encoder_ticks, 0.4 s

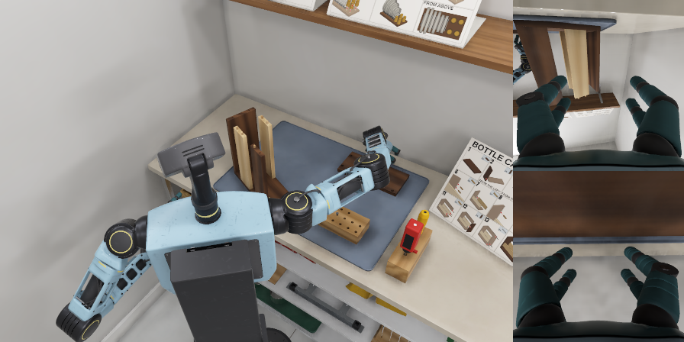R joints 94 70 -121 58 -99 39 135, 543 -682 46, 41 -41 -82, 70 71 0, 70, tips 18 -43 131, 19 43 131, -19 43 131, -19 -43 131. L joints -42 40 -17 140 -120 -5 46, 364 89 117, 81 -59 0, 59 81 0, 86, tips 19 51 131, 19 -51 131, -19 -51 131, -19 51 131. Torso joints 714. Base. Camera -699 -100 1291, 71 -4 -71, -13 -99 -8
3116,2849,669,2705,917,2488,3582,70,18,-43,131,19,43,131,-19,43,131,-19,-43,131,1575,2508,1855,3641,685,1989,2567,86,19,51,131,19,-51,131,-19,-51,131,-19,51,131,714,0,0,2048

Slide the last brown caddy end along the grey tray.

3101,2862,660,2739,882,2467,3631,70,18,-43,131,19,43,131,-19,43,131,-19,-43,131,1574,2509,1855,3641,684,1988,2567,86,19,52,132,19,-52,131,-19,-52,131,-19,51,131,714,0,0,2048
